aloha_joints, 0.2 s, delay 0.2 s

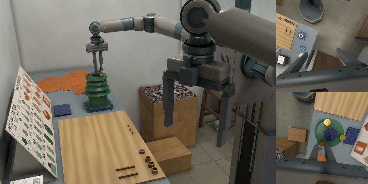R joints 108 74 -114 65 -83 86 -106, 540 -734 230, 0 0 -100, 99 11 0, 23. L joints 126 72 -99 106 -72 110 -111, 478 476 438, 0 0 -100, -54 84 0, 128. Torso joints 764. Base. Camera 748 1001 770, -24 -90 -38, -96 26 -2
[2.200, 1.261, -1.736, 1.856, -1.259, 1.925, -1.930, 1.00, 1.878, 1.296, -1.985, 1.143, -1.446, 1.499, -1.858, 0.18, 0.764, 0.000, 0.000, 0.000]

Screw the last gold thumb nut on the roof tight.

[2.199, 1.261, -1.737, 1.856, -1.260, 1.924, -1.930, 1.00, 1.917, 1.305, -2.033, 1.163, -1.434, 1.490, -0.891, 0.00, 0.765, 0.000, 0.000, 0.001]
